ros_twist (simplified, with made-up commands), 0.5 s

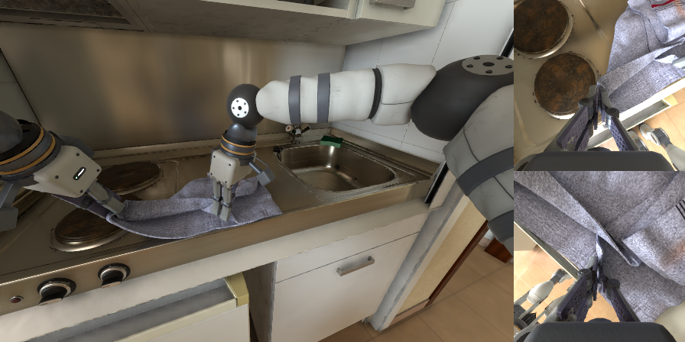R 470 -67 932, 12 23 -97, 67 -73 -10, 4. L 482 135 986, 47 -16 -87, -47 -88 -9, 3. Camera 133 -30 1197, 84 -29 -45, -33 -94 0

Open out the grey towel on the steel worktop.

right_twist: {linear: {x: 0.005, y: -0.026, z: 0.069}, angular: {x: 0.00, y: 0.00, z: 0.00}}
right_gripper: {position: 0.000}
left_twist: {linear: {x: 0.000, y: 0.000, z: 0.000}, angular: {x: 0.00, y: 0.00, z: 0.00}}
left_gripper: {position: 0.001}
